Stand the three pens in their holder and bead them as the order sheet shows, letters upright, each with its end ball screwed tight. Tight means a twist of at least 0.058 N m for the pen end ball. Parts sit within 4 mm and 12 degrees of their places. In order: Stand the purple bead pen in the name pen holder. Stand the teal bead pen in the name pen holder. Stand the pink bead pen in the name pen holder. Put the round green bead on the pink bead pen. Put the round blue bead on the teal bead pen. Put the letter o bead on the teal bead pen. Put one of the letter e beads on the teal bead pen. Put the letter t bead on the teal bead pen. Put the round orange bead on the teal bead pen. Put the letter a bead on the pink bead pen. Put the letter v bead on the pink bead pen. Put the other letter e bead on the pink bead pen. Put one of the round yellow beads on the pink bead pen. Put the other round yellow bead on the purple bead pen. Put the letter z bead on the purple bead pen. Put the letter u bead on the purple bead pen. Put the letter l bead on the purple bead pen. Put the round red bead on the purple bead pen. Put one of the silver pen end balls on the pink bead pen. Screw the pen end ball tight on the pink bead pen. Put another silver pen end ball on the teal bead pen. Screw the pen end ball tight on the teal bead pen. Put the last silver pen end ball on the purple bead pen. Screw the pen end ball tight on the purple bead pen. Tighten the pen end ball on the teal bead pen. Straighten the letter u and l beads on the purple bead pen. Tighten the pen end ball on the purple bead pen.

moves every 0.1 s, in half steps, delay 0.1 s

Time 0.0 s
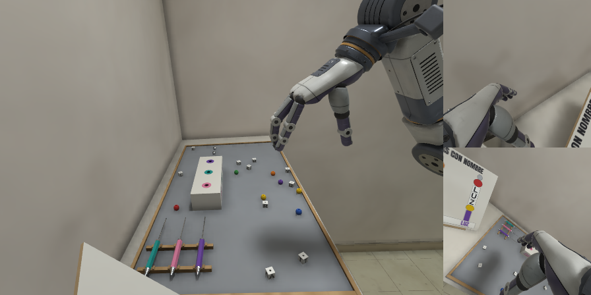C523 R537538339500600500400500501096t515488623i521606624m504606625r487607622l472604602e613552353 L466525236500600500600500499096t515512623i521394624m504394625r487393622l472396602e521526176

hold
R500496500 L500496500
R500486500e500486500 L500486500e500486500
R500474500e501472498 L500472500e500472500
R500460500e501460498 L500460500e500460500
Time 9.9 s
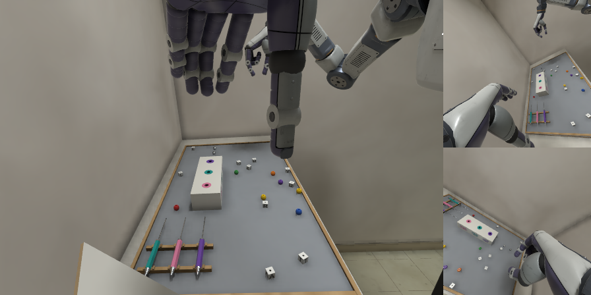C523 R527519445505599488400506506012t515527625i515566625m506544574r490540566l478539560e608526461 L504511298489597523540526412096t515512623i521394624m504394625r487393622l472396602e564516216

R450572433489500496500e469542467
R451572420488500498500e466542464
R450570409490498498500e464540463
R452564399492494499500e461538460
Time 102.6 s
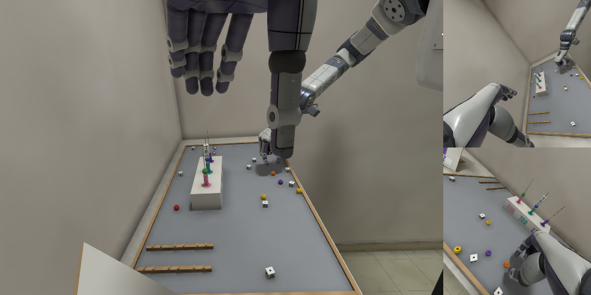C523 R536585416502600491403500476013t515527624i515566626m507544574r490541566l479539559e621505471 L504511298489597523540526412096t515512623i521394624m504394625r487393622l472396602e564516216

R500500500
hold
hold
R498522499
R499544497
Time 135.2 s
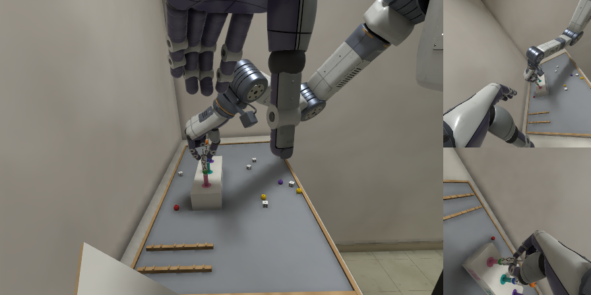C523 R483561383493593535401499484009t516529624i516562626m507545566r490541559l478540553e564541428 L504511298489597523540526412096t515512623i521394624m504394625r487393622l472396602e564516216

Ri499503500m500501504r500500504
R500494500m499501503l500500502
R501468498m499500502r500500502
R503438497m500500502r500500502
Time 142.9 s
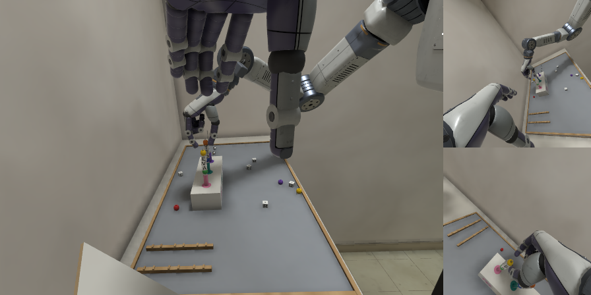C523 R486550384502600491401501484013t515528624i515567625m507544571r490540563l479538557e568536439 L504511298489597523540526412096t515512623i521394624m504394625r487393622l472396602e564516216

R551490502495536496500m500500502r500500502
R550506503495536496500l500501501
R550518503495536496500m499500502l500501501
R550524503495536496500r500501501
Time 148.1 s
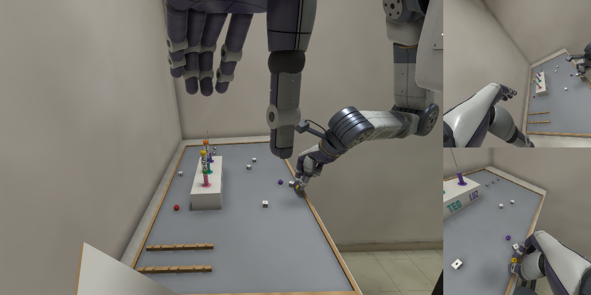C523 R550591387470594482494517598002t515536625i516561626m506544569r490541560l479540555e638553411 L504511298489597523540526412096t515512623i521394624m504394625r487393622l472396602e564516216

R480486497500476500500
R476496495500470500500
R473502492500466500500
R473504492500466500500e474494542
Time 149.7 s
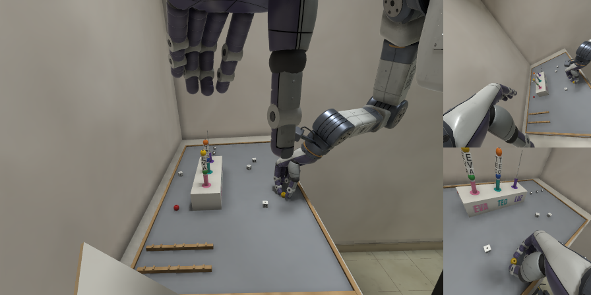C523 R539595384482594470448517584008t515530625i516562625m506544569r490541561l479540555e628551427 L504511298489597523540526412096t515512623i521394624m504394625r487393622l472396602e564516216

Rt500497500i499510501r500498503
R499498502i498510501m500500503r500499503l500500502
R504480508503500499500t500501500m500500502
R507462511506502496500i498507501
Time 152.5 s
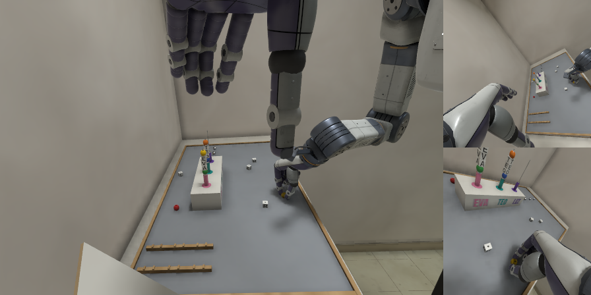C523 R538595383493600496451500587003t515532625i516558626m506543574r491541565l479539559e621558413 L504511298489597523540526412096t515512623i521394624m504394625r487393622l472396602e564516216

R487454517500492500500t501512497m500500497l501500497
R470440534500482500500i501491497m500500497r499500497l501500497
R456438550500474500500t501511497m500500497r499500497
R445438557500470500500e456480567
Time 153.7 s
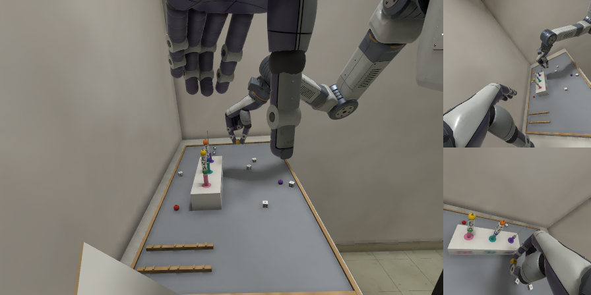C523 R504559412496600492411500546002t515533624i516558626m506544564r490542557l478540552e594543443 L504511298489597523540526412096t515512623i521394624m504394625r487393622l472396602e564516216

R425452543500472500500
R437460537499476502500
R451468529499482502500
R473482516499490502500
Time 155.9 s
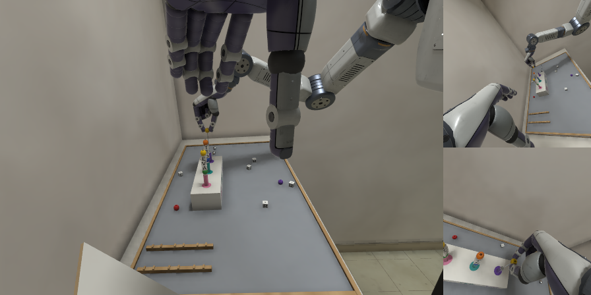C523 R484554421498600491404500528003t515533624i516558626m506545562r490543556l478541551e581537446 L504511298489597523540526412096t515512623i521394624m504394625r487393622l472396602e564516216

R500522500
R500548500
R500564500t502510497l500501500
R500566500
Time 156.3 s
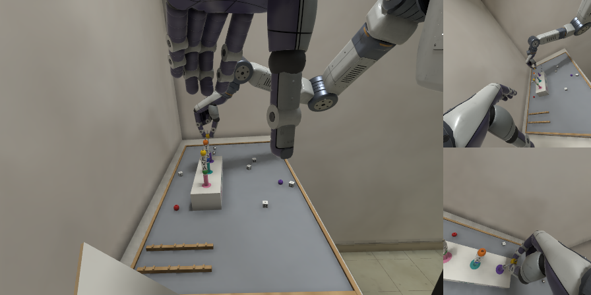C523 R484563421498600491404500528003t516533624i516558626m506545562r490543556l478541551e584539445 L504511298489597523540526412096t515512623i521394624m504394625r487393622l472396602e564516216

R500554500
R500536500t501508498i501492497
R500520500t500503499i500497499
R500510500t500499500i500501500
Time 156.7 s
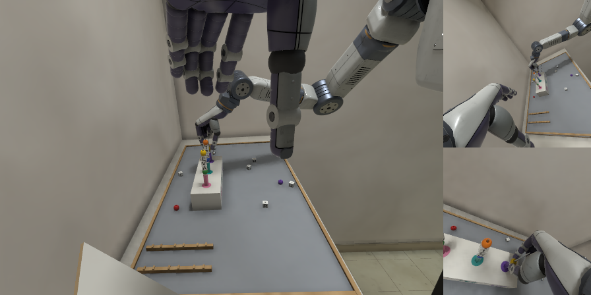C523 R484572421498600491404500528004t516533624i516558626m506545562r490543556l478542551e586541443 L504511298489597523540526412096t515512623i521394624m504394625r487393622l472396602e564516216

Rt500497500i500503500
Rt500495500i500505500
Rt499492500i499510499m500499505r500500503l500499501
Rt499496500i499507499m500499504r500499504l501497504
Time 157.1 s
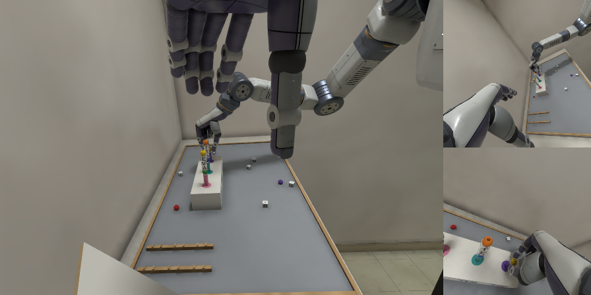C523 R484572421498600491404500528012t516528624i516564626m506545563r490543556l478542551e586541443 L504511298489597523540526412096t515512623i521394624m504394625r487393622l472396602e564516216

Rt499500500i499503500m500499508r500498507l500499504
R500494500m500500505r500499504l501499503
R500470500i500499500m500500503r499501503
R500442500m500500502r500500502l500500502
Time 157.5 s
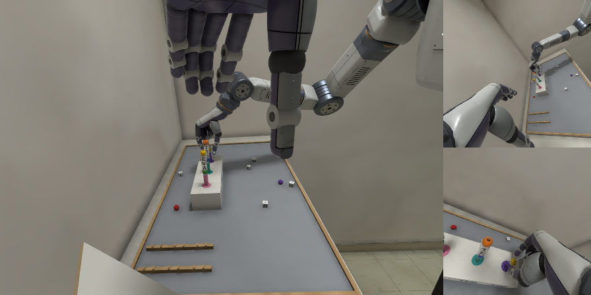C523 R484569421498600491404500528013t515527624i515567626m506544570r490541563l478540555e586541443 L504511298489597523540526412096t515512623i521394624m504394625r487393622l472396602e564516216

R500416500m500500502r500500502l500500502
R504402501m500500502
R519398505501508498500m500500502r500499501l500500502
R540416508501516498500m500500502r500499501
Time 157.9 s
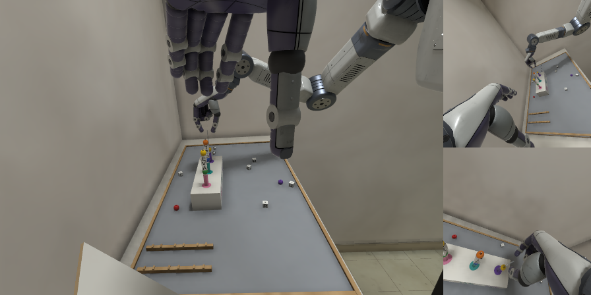C523 R485550421498600492405500530013t515527624i515567625m507543572r490541565l478540557e581536447 L504511298489597523540526412096t515512623i521394624m504394625r487393622l472396602e564516216

R559472513500524500500r500499501
R571534515500528500500l501500501e568514512
R568572517501528498500r500500501
R560584516501524498500
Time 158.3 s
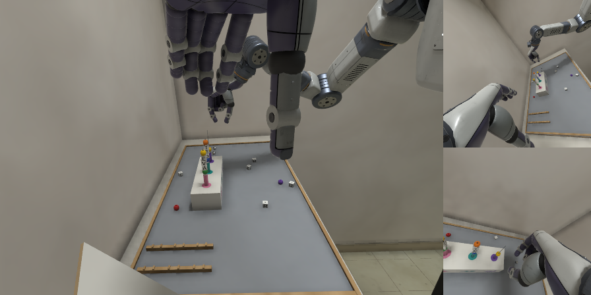C523 R499553424496600493412500548013t515527624i515567625m507543574r490540566l479540559e592538449 L504511298489597523540526412096t515512623i521394624m504394625r487393622l472396602e564516216

R555590512500522500500l500499501
R553590511500522500500
R553590511500520500500
R553588511501520498500
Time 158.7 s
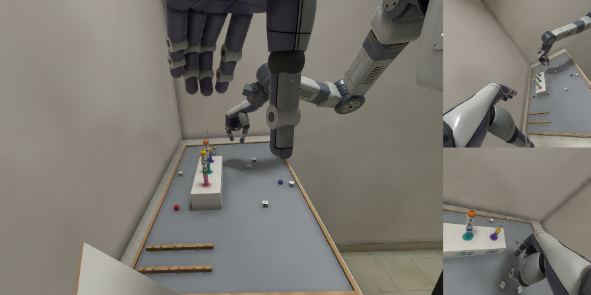C523 R511572427494600493421500561013t515527624i515567625m507543574r490540566l478539560e609543445 L504511298489597523540526412096t515512623i521394624m504394625r487393622l472396602e564516216

R548578509501518498500
R536560507500514500500e542506484
R519536505500508500500
R506510502
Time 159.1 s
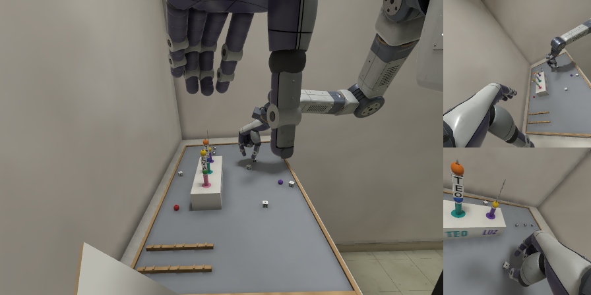C523 R519585429494600494428500569013t515527624i515567625m507543574r490540566l478539560e619545441 L504511298489597523540526412096t515512623i521394624m504394625r487393622l472396602e564516216

hold
hold
hold
R499524497500504500500
R498544495500508500500
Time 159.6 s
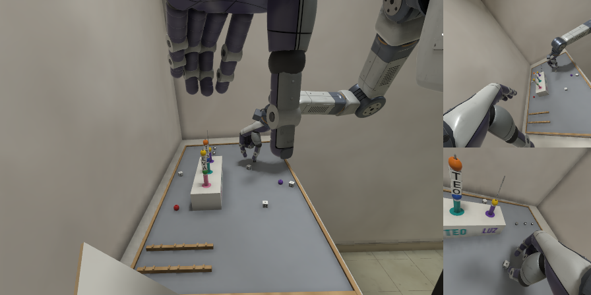C523 R519587429494600494429500570013t515527624i515567625m507543574r490540566l478539560e619545440 L504511298489597523540526412096t515512623i521394624m504394625r487393622l472396602e564516216

R498546495500508500500
R497534497t500505500i500495500
R498520499
R500510500t500505500i500495500
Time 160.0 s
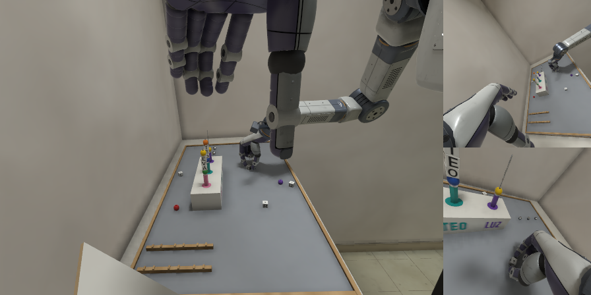C523 R518594428494600494431500573008t515531624i515563626m507543574r490540566l478539560e619548436 L504511298489597523540526412096t515512623i521394624m504394625r487393622l472396602e564516216

Rt500505500i500495500
R500502500t500504500i501495500
Rt500504500i501494500
Rt500502499i500496499
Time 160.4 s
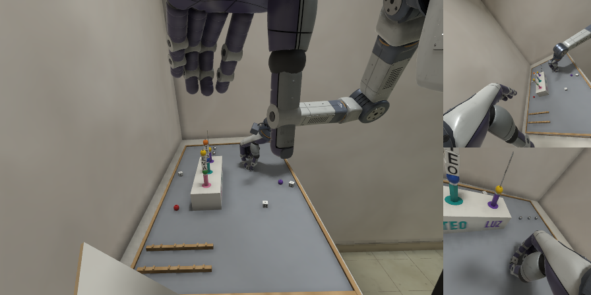C523 R518595428494600494431500573003t515534625i516561626m507543574r490540566l478539560e619548436 L504511298489597523540526412096t515512623i521394624m504394625r487393622l472396602e564516216

R500498500t501506497i501492497m500500499r500500498l501500499
R496478499500496500500t501511496i502488495m500500497r500500497l501500497
R489450500500490500500t501512496
R475434499500480500500m500500497r500500497l501500497e475476540
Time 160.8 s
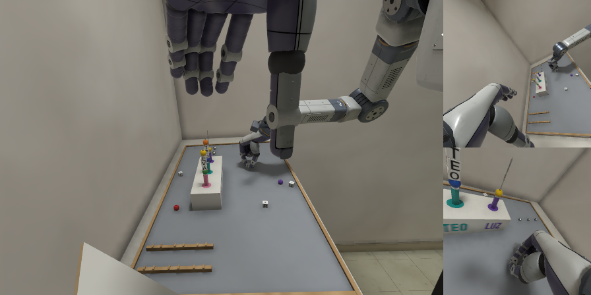C523 R517590428494600494429500570002t515534624i516558625m507544571r490540564l479539557e618547438 L504511298489597523540526412096t515512623i521394624m504394625r487393622l472396602e564516216

R461430496500470500500m500500497r500500497l501500497
R455430494500466500500m500500497r500500497
R455430496500466500500m500500497r500500497l500500498
R455428496500464500500m500500497r500500497l500500498
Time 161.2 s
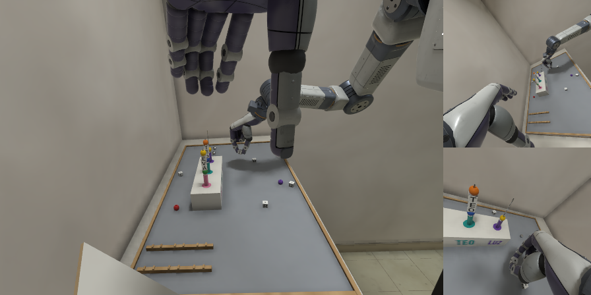C523 R508575427495600493414500552002t515535624i516559625m507544568r490540560l479539554e609541448 L504511298489597523540526412096t515512623i521394624m504394625r487393622l472396602e564516216

R457428495498464499500
R455430494498464499500m500500497r500501498l500501498
R453432495500466500500
R451438495500466500500
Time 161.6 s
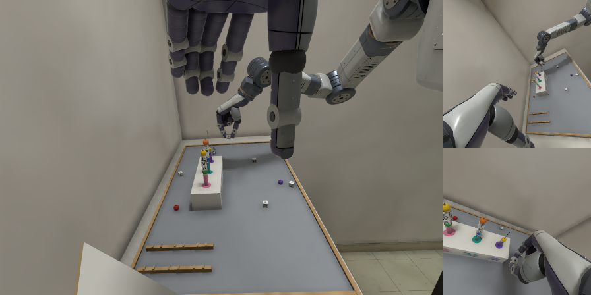C523 R499560426498600492404500527002t515535624i516559625m507544565r491541558l479540552e597533455 L504511298489597523540526412096t515512623i521394624m504394625r487393622l472396602e564516216

R449442494499466502500m500501498r499501499l500501499
R449458494499470502500
R451474495498474499500
R469488497498484499500r500501499l500501499
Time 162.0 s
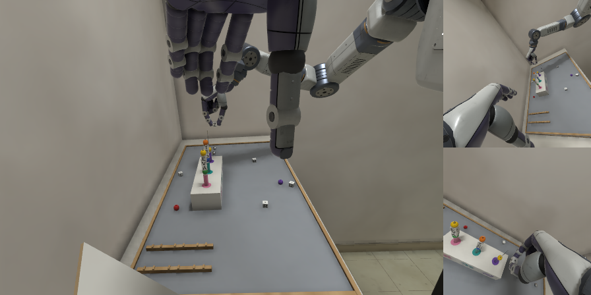C523 R488550425500600492400500505002t515535624i516559625m507545563r490541557l478541551e586528456 L504511298489597523540526412096t515512623i521394624m504394625r487393622l472396602e564516216

hold
hold
hold
R500500500
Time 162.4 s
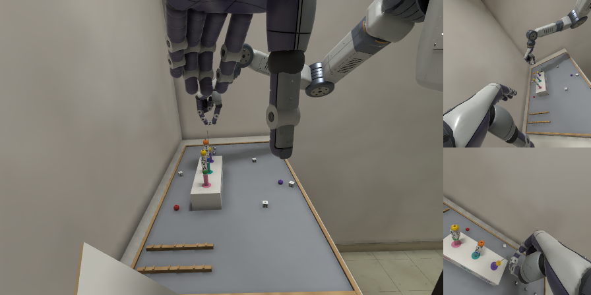C523 R487550424500600491400500502002t515535624i516559625m507545563r490542556l478542550e584528456 L504511298489597523540526412096t515512623i521394624m504394625r487393622l472396602e564516216

hold
hold
hold
R490504486499486502500
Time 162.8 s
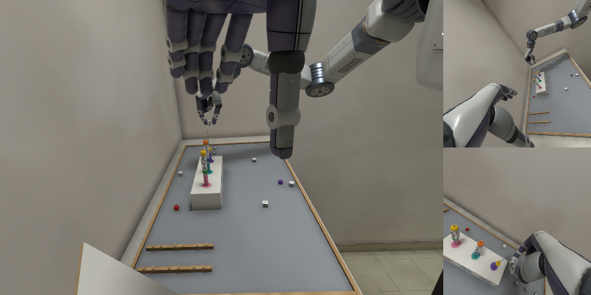C523 R486550424500600491400500502002t515535624i516559625m507545563r490542556l478542550e584528456 L504511298489597523540526412096t515512623i521394624m504394625r487393622l472396602e564516216

R484510473499476504500
R486514480499482504500
R495516492
R500516500
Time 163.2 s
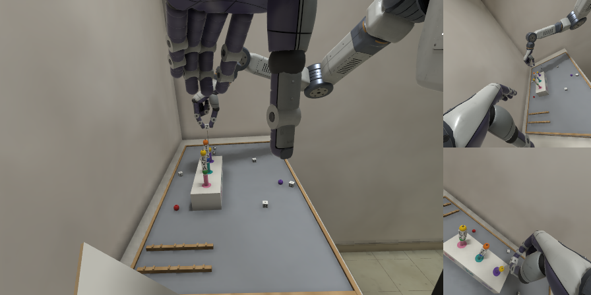C523 R484552421499600491401498490002t515535624i516559625m507545563r490542556l478542550e583529454 L504511298489597523540526412096t515512623i521394624m504394625r487393622l472396602e564516216

R502512501
R500506500
hold
hold
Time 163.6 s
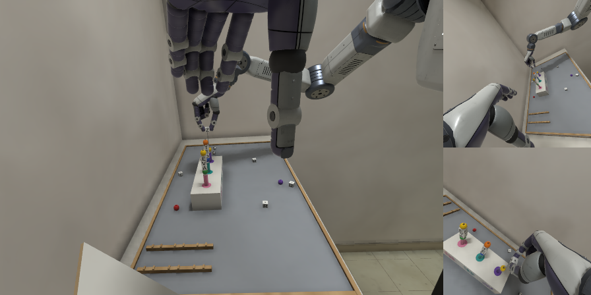C523 R484554421499600490401498490002t515535624i516559625m507545563r490542556l478542550e583529454 L504511298489597523540526412096t515512623i521394624m504394625r487393622l472396602e564516216

R500500500
R502502501t502512497r500501500
R502518501
R500536500
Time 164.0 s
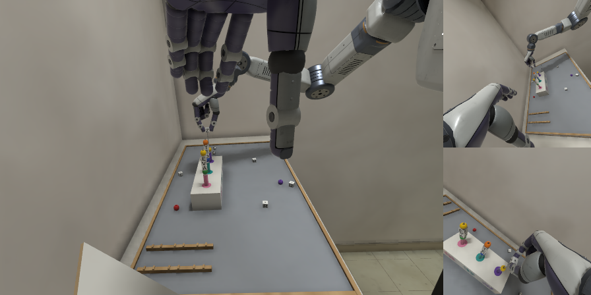C523 R484555421499600490401498490002t515535624i516559625m507545563r490543556l478542550e584530454 L504511298489597523540526412096t515512623i521394624m504394625r487393622l472396602e564516216

R500550500
R497554501
R500546500
R500530500t501509498i501492498
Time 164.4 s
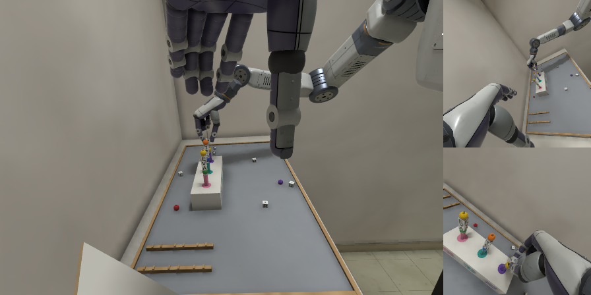C523 R484566421499600490401498490002t516535624i516559625m507545563r490543556l478542550e586533452 L504511298489597523540526412096t515512623i521394624m504394625r487393622l472396602e564516216

R500514500t500503499i500497499
R500506500t500499500i500501500
Rt500496500i500503500
Rt500495500i500505500
